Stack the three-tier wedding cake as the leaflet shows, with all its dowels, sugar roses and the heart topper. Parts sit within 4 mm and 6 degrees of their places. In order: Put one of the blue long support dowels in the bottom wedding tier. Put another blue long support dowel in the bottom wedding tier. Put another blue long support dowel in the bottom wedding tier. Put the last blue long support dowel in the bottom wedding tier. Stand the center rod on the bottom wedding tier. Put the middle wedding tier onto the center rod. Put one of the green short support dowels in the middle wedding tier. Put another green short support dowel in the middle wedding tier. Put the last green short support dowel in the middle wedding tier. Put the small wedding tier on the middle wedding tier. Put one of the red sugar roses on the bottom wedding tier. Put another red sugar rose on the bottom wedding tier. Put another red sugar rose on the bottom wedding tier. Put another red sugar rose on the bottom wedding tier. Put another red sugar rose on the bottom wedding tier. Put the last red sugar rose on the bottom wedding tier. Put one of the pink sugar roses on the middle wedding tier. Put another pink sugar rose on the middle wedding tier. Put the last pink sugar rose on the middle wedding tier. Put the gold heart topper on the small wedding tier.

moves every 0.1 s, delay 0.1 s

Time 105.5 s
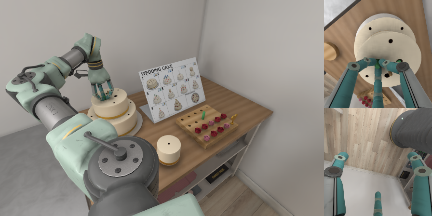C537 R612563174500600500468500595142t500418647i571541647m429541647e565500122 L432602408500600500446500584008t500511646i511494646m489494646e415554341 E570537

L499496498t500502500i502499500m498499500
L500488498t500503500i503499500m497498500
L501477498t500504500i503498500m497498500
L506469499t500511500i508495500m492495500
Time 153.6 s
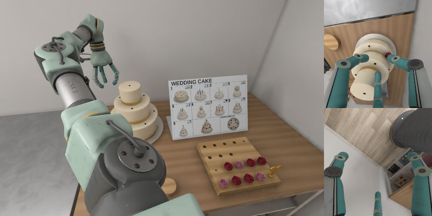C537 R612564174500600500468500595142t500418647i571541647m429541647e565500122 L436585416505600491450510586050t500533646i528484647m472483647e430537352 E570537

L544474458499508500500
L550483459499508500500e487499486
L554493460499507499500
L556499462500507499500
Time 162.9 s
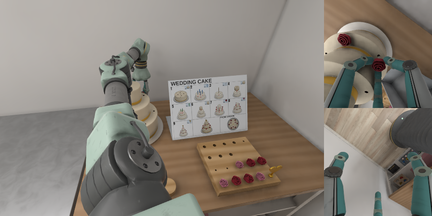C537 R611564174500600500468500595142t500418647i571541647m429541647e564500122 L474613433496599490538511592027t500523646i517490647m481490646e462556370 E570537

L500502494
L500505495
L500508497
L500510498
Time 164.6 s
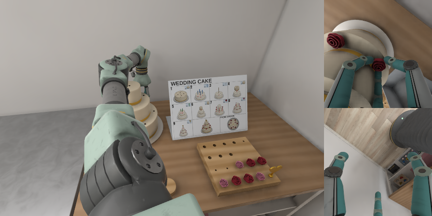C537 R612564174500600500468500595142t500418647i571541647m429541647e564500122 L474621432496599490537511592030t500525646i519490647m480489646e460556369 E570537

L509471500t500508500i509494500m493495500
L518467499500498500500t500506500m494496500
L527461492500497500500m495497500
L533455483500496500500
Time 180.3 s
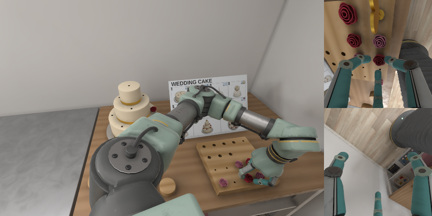C537 R611564174500600500468500595142t500418647i571541647m429541647e563500122 L580637325488598515561519423036t500525647i524487647m477487647e531574358 E570537

L499508500i495503500m505502500
Lt500500499i495503500m504502500
Lt500497499i498501499m502501499
Lt500494498i494503497m506504497
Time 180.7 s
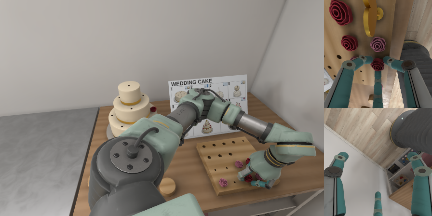C537 R611564174500600500468500595142t500418647i571541647m429541647e563500122 L580640325488598515561519423030t500523647i520489647m480488647e530577358 E570537

Lt500490497i490505495m509506495
Lt500490496i489506495m511506495
L499493500t500490496
L499483500
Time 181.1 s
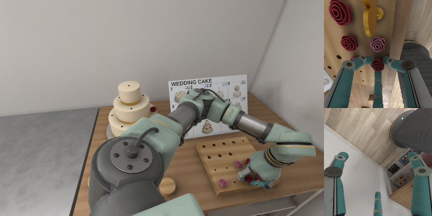C537 R611564174500600500468500595142t500418647i571541647m429541647e563500122 L580640325488598515561519423028t500521647i519489646m480489646e530577357 E570537

L498473500
L498467501
L492468504
L483472509
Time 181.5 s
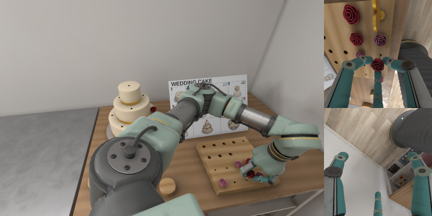C537 R611564174500600500468500595142t500418647i571541647m429541647e563500122 L580632325489598515561519423028t500521646i519489646m481488646e530572358 E570537

L469477517e472490516
L457481524e458490521
L449484528m510507495e449491522
L445486530
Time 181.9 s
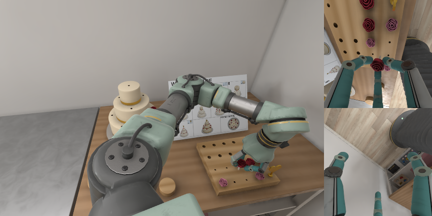C537 R611564174500600500468500595142t500418647i571541647m429541647e563500122 L567623333489598515561518423028t500521646i519489646m481488646e517566366 E570537

L444487531
L444488531
L444488531500500500500
L443489531
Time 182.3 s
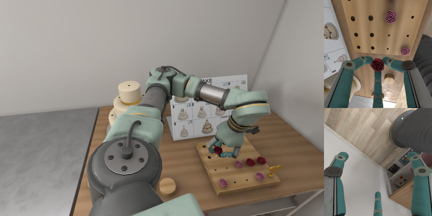C537 R611564174500600500468500595142t500418647i571541647m429541647e563500122 L548619344489598515561518423028t500521647i519489646m481489646e494562372 E570537

L444489531
L444490531
L444489531
L444489532
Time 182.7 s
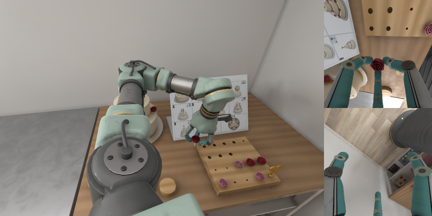C537 R611564174500600500468500595142t500418647i571541647m429541647e564500122 L529616356489598514561518423028t500521647i519489646m481489646e469558371 E570537

L444489531
L444490531
L444490532
L445490532
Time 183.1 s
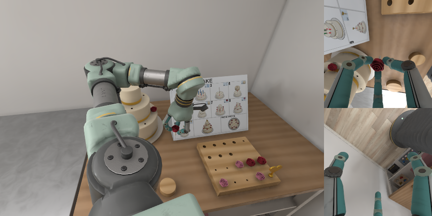C537 R611564174500600500468500595142t500418647i571541647m429541647e564500122 L512613366489598514561518423028t500521647i519489646m481489646e451555367 E570537

L445490532
L445491532e457493471
L448493530
L455497527
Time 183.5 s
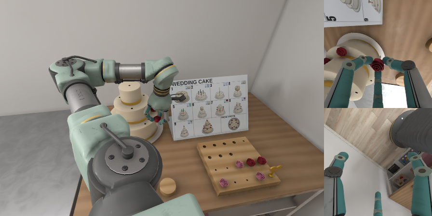C537 R612564174500600500468500595142t500418647i571541647m429541647e564500122 L491610380489598514561518423028t500521647i519489646m481489646e429550354 E570537

L465503520
L478509512
L489510506
L496506502
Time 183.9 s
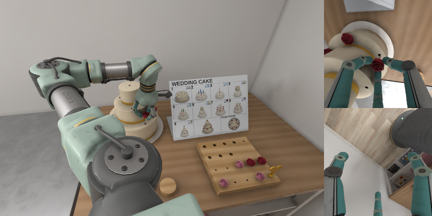C537 R612564174500600500468500595142t500418647i571541647m429541647e565500122 L482612386489598514561518423028t500521647i519489646m481489646e424549350 E570537

hold
hold
hold
L497500499
L496501499
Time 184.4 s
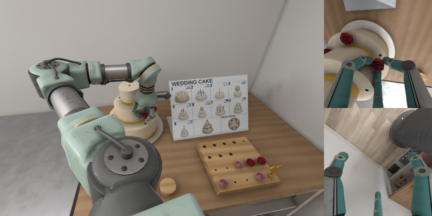C537 R612564174500600500468500595142t500418647i571541647m429541647e564500122 L482613386489598515561518423028t500521647i519489646m481489646e424550350 E570537

L496503499
L497505499
L498508499
L498511500
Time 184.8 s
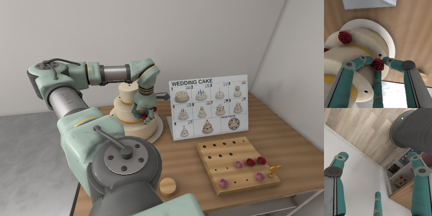C537 R612564174500600500468500595142t500418647i571541647m429541647e564500122 L481615386489598515561518423028t500521647i519489646m480489646e423550349 E570537

L499514500i489505495m509508495e500508501
L499517499
L499513499
L499506499
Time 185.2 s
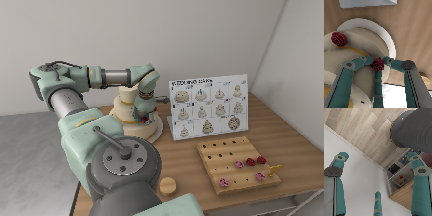C537 R612563174500600500468500595142t500418647i571541647m429541647e564500122 L481620386489598515561518423027t500521647i519489646m480490646e423552349 E570537

hold
hold
L499498499t500493498i492504497m508505497
Lt500498499i497501499m503502499
Lt500501500i501500500m499500500
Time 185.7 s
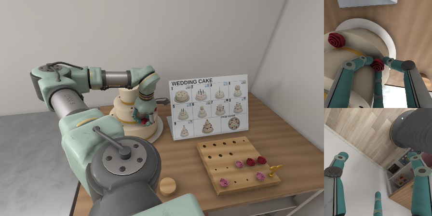C537 R612563174500600500468500595142t500418647i571541647m429541647e564500122 L481621386489598515561518423028t500521647i519489646m480490646e423552349 E570537

L499496499t500502500i502499500m498499500
L501488498t500503500i503498500m497498500
L503478496500499500500t500504500i503497500m497498500
L509470490499495500500t500509499i509494500m493495500
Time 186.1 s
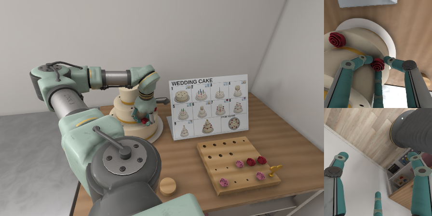C537 R612563174500600500468500595142t500418647i571541647m429541647e564500122 L481620386489598515561518423033t500524647i521489646m478488646e423552349 E570537

L516466485498490500500i507496500m495496500e510494509
L529465480497485499500e521499518
L540467477496481499500t500502500i501499500
L549473475496479498500
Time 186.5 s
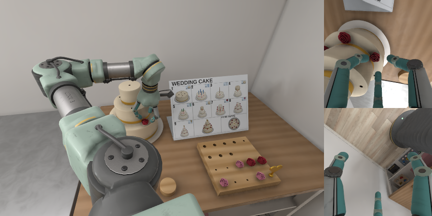C537 R612563174500600500468500595142t500418647i571541647m429541647e564500122 L486609382488599512568517429049t500533646i528484646m472484646e427550352 E570537

L553481475495478498500
L555487476496478498500
L557491477496478498500
L558495478496478497500
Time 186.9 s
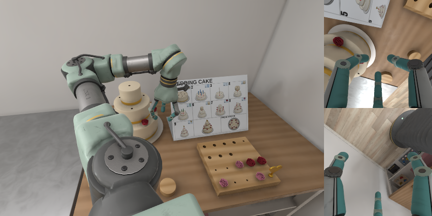C537 R612564174500600500468500595142t500418647i571541647m429541647e564500122 L504602373488599503585512448050t500533646i529484646m472484646e441552362 E570537

L558498479496478497500
L558501479497478497500
L558503479497478497500
L558506479497478496500
